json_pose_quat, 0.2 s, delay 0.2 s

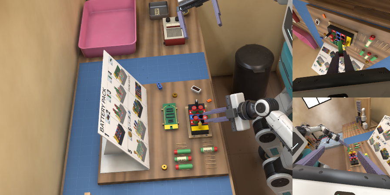R 455 -106 363, -12 90 -41, 90 -7 -42, 128. L 460 158 151, 67 -40 -63, -12 78 -62, 17. Base. Camera 606 1026 1266, 6 -66 -75, -100 1 -9
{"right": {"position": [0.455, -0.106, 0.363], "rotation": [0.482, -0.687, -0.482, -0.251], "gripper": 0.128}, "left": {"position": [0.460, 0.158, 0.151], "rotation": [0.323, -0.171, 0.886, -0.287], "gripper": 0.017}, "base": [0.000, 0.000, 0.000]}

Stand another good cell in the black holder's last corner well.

{"left": {"position": [0.465, 0.127, 0.158], "rotation": [0.432, 0.208, 0.850, -0.218], "gripper": 0.000}}
